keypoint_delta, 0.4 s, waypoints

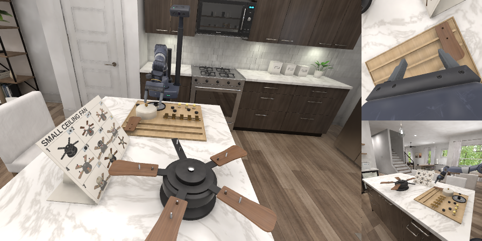R -142 438 1030, -10 87 -48, -98 0 19, 84. Base. Camera 614, 3 47 88, 100 -7 0

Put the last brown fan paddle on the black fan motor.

R500500500 B503481505
